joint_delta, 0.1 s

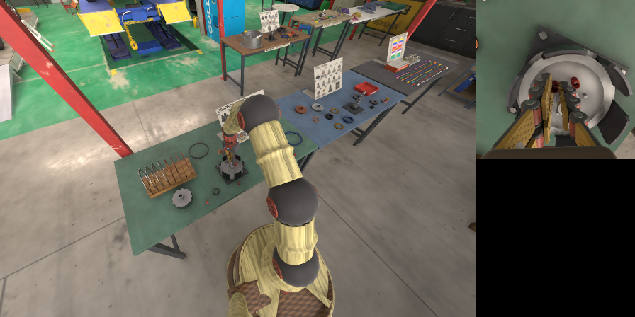R joints -4 31 27 85 0 38 51, 645 48 72, -1 -1 -100, -73 -69 1, 9. Torso joints 305. Base. Camera 50 173 927, 56 -16 -81, -27 -96 0

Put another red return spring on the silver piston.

R500502501500500497500491
